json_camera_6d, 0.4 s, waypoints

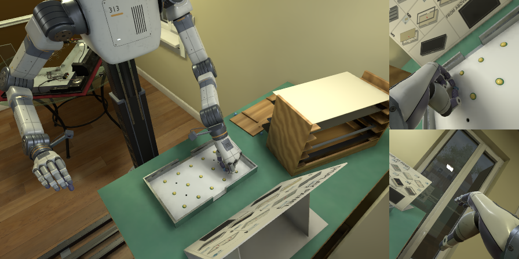R -372 165 721, 59 81 -8, 35 -34 -87, 96, tips 15 -12 123, 21 106 124, 4 106 125, -13 107 122, -28 104 102. L 120 156 938, 5 74 67, -58 -52 62, 1, tips 19 -34 106, 19 -56 108, 7 -45 62, -10 -43 56, -22 -42 51. Base. Camera 763, -5 -74 -68
{"right": {"position": [-0.372, 0.165, 0.721], "rotation": [0.731, -0.485, 0.480, 0.349, -0.338, -0.874], "gripper": 0.096, "thumb": [0.015, -0.012, 0.123], "index": [0.021, 0.106, 0.124], "middle": [0.004, 0.106, 0.125], "ring": [-0.013, 0.107, 0.122], "little": [-0.028, 0.104, 0.102]}, "left": {"position": [0.120, 0.156, 0.938], "rotation": [-0.810, 0.421, -0.408, -0.584, -0.521, 0.623], "gripper": 0.001, "thumb": [0.019, -0.034, 0.106], "index": [0.019, -0.056, 0.108], "middle": [0.007, -0.045, 0.062], "ring": [-0.010, -0.043, 0.056], "little": [-0.022, -0.042, 0.051]}, "base": [0.000, 0.000, 0.000]}

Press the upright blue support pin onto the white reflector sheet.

{"right": {"position": [-0.370, 0.166, 0.720], "rotation": [0.731, -0.485, 0.480, 0.351, -0.336, -0.874], "gripper": 0.096, "thumb": [0.015, -0.012, 0.123], "index": [0.021, 0.106, 0.124], "middle": [0.004, 0.106, 0.125], "ring": [-0.013, 0.107, 0.122], "little": [-0.028, 0.104, 0.102]}, "left": {"position": [0.120, 0.157, 0.939], "rotation": [-0.810, 0.421, -0.408, -0.584, -0.521, 0.623], "gripper": 0.010, "thumb": [0.018, -0.026, 0.106], "index": [0.017, -0.065, 0.108], "middle": [0.007, -0.044, 0.064], "ring": [-0.011, -0.043, 0.056], "little": [-0.021, -0.042, 0.052]}, "base": [0.000, 0.000, 0.000]}
